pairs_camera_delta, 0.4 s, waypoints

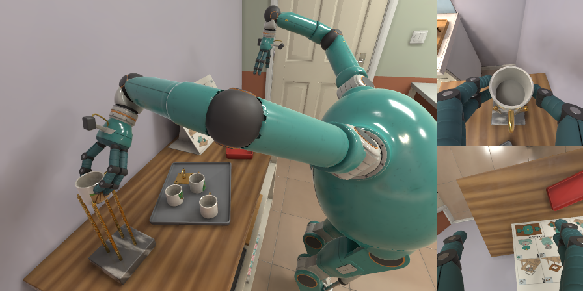R 223 -391 1104, -7 81 58, -50 48 -72, 126, tips 0 -75 146, 12 74 147, -12 74 147. L -275 82 482, -33 93 -17, -87 -22 45, 52, tips 0 37 146, 12 -32 147, -12 -32 147. Base. Camera 574, -5 -85 -53

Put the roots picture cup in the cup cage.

R: position x=+0 y=+0 z=+0 | L: position x=+7 y=+118 z=+72 rotation rx=+0.1 ry=+0.0 rz=+0.0 grip=-15 thumb thumb_x=+0 thumb_y=-9 thumb_z=-1 index index_x=+0 index_y=+7 index_z=-1 middle middle_x=+0 middle_y=+8 middle_z=-1 | base forward=+0 left=+0 turn_left=+0.0
